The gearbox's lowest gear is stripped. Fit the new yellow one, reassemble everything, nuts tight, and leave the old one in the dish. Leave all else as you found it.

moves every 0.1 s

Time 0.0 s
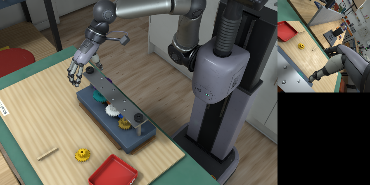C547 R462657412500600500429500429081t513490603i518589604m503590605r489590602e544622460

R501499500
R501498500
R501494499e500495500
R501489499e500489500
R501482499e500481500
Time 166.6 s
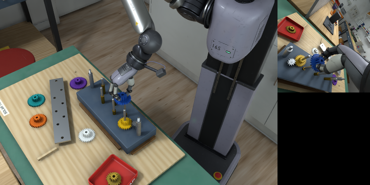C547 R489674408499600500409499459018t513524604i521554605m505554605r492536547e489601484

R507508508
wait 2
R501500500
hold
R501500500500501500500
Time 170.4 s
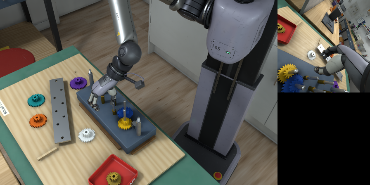C547 R471682401500600501408501461037t512515604i520564605m505564605r492533555e487604480

R464547484
R467547486
R470544487e493527476
R475537489
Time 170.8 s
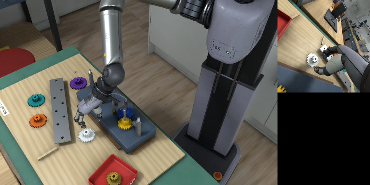C547 R461696397500600501408501461037t512515604i520564605m505564605r492533555e484612470

R481528491
R489517495
hold
hold
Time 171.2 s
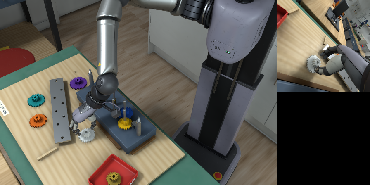C547 R455704395500600500408500461037t512515604i520564605m505564605r492533555e483617466

hold
hold
R501508500500501500500t500505500i500495500m500496500
R502516500500502500500
R502515500i500495500m500496500
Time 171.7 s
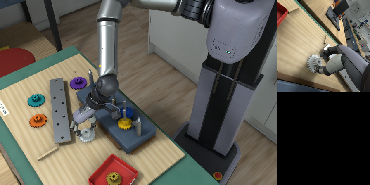C547 R455707395500600500407500462030t512518604i520561605m505561605r492533555e483618465

R502508500t500504500i500495500m500496500
Rt500504500i500495500m500496500
Rt500504500i500495500m500496500
Rt500499500i499500500m500496500
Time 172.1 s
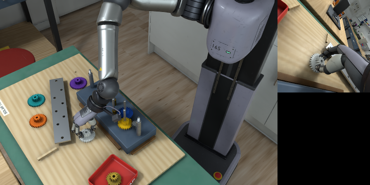C547 R456709395500600500407500463023t512521605i520556606m505557605r492533555e483619464

Rt500501500i500499500m500501500
Rt501509498i499495499m500498499r500500499
Rt502516496i499492498m500495498r500500497
R501497500t501516496i499492498m500493498
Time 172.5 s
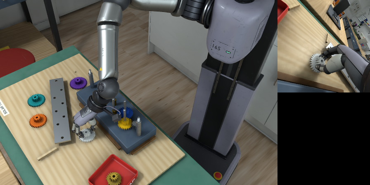C547 R456709395500600500407500463020t513523604i520555605m505556605r492533554e483619464

R501493500i499492498m500492498
R504483502500498500500r500500498
R507472504500496500500r500500498
R514460509500493500500r500500498
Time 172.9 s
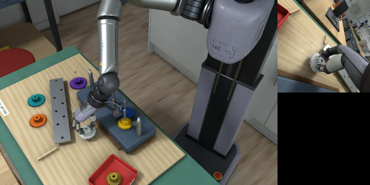C547 R457703395500600500408500460019t512524604i520555606m505555605r492533551e483617466

R521452515500490500500
R526447518500488500500t502515495i498492497m500493497r500500498e504478544
R528445519500488500500t502517495i498490497m500492497e506480547
R529445519500488500500t502519494m500491496r500501498e507486546
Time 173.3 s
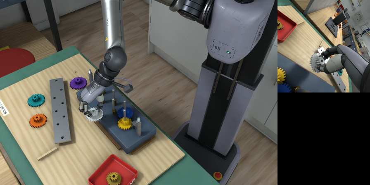C547 R465684401500600500415500448018t512524604i520554605m505555605r492534549e485609480

R530448519501487500500t502520493i498489497e508490545
R534464522501488500500
R535483523501489500500m500490496r500501499
R529501519501492500500
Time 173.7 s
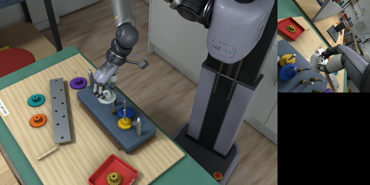C547 R476673409499600500423499436018t512524604i520554606m505556605r492535548e487607495

R519509512500494499500
R510509505500496499500t502516495i498491497m500491496r499501499
Rt502513496i499492497m500493497
hold
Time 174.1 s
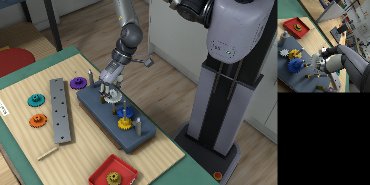C547 R480676411500600500426500433018t512524604i521554605m505555605r491536547e487610499

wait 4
R500499499
hold
hold
hold
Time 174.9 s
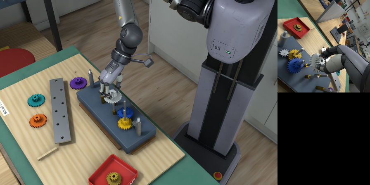C547 R480676411500600500426500433018t513524604i521554605m505555605r491536547e487610499

R501501499500501500500
R501503499500502500500
R501507499
R501510500
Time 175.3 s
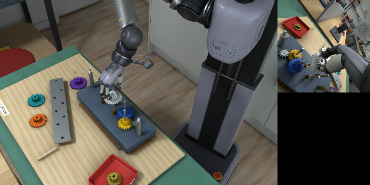C547 R480678411500600500425500434018t513524604i521554605m505555605r491536547e487610498

R501517500
R502523500
R501527500
R501528500
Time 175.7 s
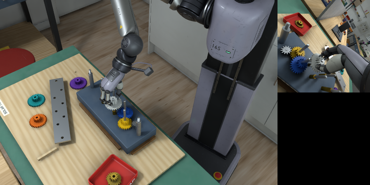C547 R480686411500600500425500434018t513524604i521554605m505555605r491536547e486611496

R501524500
R501518500
R501513499
R501510500
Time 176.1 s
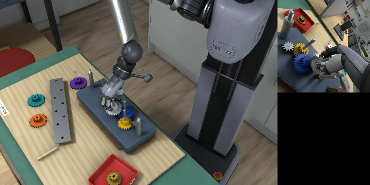C547 R480692411500600500425500434018t513524604i521554605m505555605r491536547e484613493

hold
hold
hold
Rt502510497i498494498m500495498
R501499499t500503499i499498499m500498499
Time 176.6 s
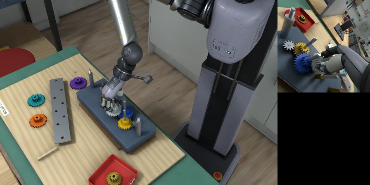C547 R480693411500600500425500434018t513524604i521554605m505555604r491536547e484613492

Rt500499500i500501500m500501500
Rt500498500i500502500m500502500
Rt500498500i500503500m500503500
R501497500t500497500i500504500m500504500
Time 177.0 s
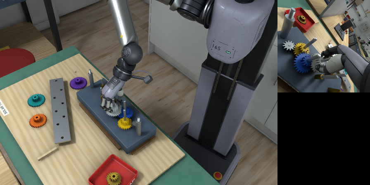C547 R480693411500600500425500434023t513521604i521556605m505557605r491536547e484613492

R501487500500501501500t500493500i500508500m500508500r500499504
R500473500500502501500t500494500m500506500
R494457500500503500500t500496500i499504500r500500505e507490515
R486450500500504500500t500499500r501499505e508490517
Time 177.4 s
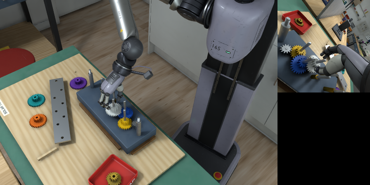C547 R479686411500600500424500436037t512515604i521564605m505564605r491535551e485611495

R469464499500505500500e505495511
R455487499501506500500r500499503e500501502
R445509499501506500500
R441521499500505500500r500500501
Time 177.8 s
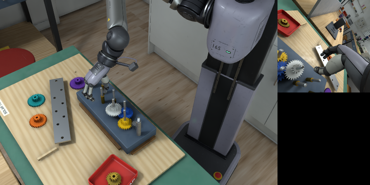C547 R465678411500600500419500441037t512515604i520564605m505564605r491534555e486611497

R441525499500505500500
R441527499500505501500
R441527499500506501500
R441528499500506501500
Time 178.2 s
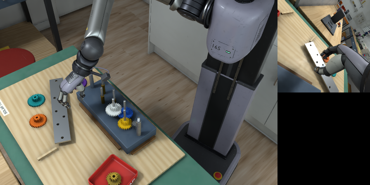C547 R444688411501600501416501446037t512515604i520564605m505564605r492534555e484613489

R441527499500506501500
R441527499499505501500
R443526498499505501500
R447525499499505501500
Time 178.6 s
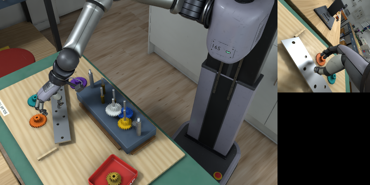C547 R425696410501600501413501451037t512515604i520564605m505564605r492534555e481619477

R456521499500504501500
R466517499500503501500
R480510499
R492505500
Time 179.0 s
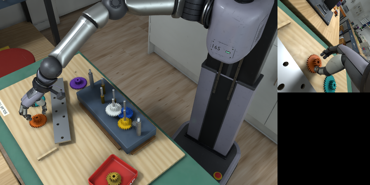C547 R409704410501600501410501455037t512515604i520564605m505564605r492534555e481630467

hold
hold
hold
hold
hold
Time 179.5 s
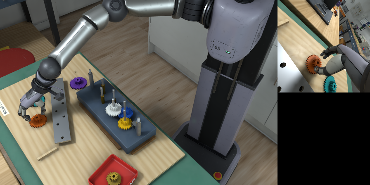C547 R409704410500600500410500455037t512515604i520564605m505564605r492534555e481631467

hold
R502498500
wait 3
R502508502t500505500i500496500m500496500
R502515502
R502515502i500496500
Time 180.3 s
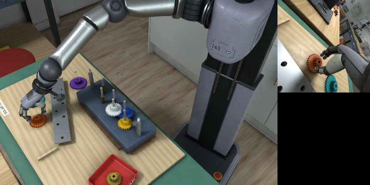C547 R409707411500600501410500456031t512518604i520561605m505562605r492534555e481632467

Rt500504500i500496500m500496500
Ri500496500
Rt500503500i500496500m500496500
Rt500504500i500496500m500496500
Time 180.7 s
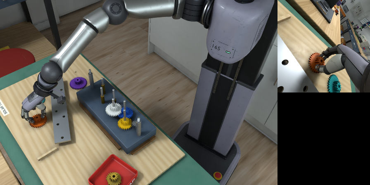C547 R409709411500600500410500456024t513521604i520557605m505558605r492534555e481633466

Rt500499500i500501500m500496501
Rm500496501
Rt501508498i499496499m500498499
R502496500t501515496i499492498m500496497r500500497
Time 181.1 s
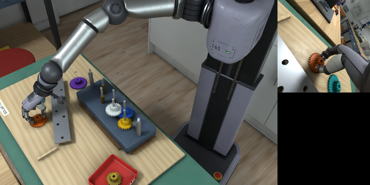C547 R409709411500600500410500456024t513520605i520558605m505554606r492534555e481633466

R502493500t501511498i499494499m500498498
R504483501t501511498i499494499m500496498
R509474502500499500500t501512497i499493498m500495498r500500498e498482516
R523466504500498500500t501513496i499492498m500494498r500500498e499469528
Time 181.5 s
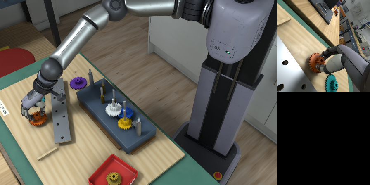C547 R410704411500600501411500455020t513523604i520556605m505555605r492534552e481630468

R537464506500497500500r500500498e501464537
R549465508500497500500t501514496i499492498r500500498
R555467509500496500500t501516495i499491497m500493497r500500498
R557469509500496500500t502518494i499489497m499492497r500501498
